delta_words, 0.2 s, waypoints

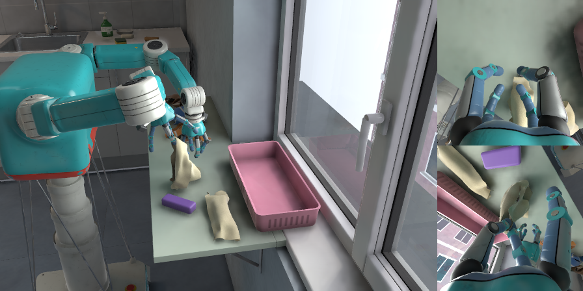R -148 577 1129, 33 94 5, -17 1 98, 0, tips 0 -6 125, 76 0 122, 0 2 126, -75 0 122. L -96 706 1288, -1 100 0, 94 1 35, 35, tips 0 24 123, 24 0 123, 0 -24 123, -24 0 123. Base. Camera 768, 0 47 88, 100 1 0

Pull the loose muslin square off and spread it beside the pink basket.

R right 0t500526481i500500500m500462469r500500500 L right 1 down 15 near 20 cw 7 open 1t500500501i500500501m500500500r500500500 B500500500
